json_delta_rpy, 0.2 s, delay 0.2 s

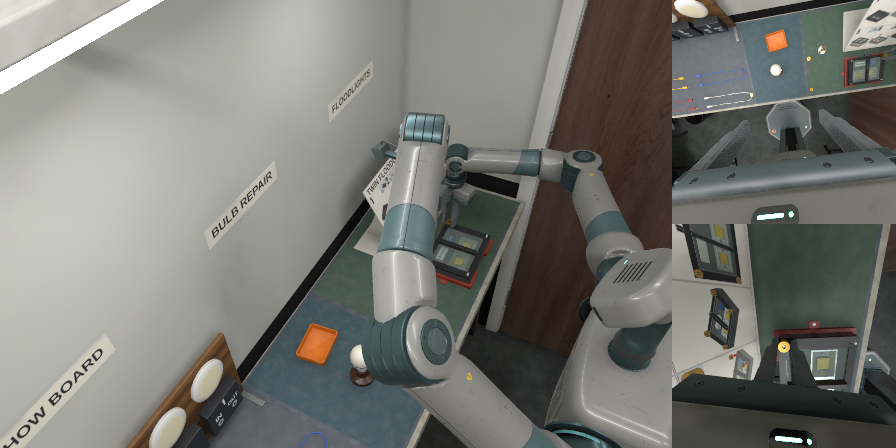R 569 -585 52, 0 0 -100, -98 19 0, 21. L 460 -7 547, 0 0 -100, 0 -100 0, 128. Base. Camera 208 673 1329, 38 -60 -71, -87 -49 -6

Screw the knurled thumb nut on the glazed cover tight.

{"right": {"rotation": {"roll": 0.0, "pitch": 0.0, "yaw": -1.0}, "grip": 0.09}}
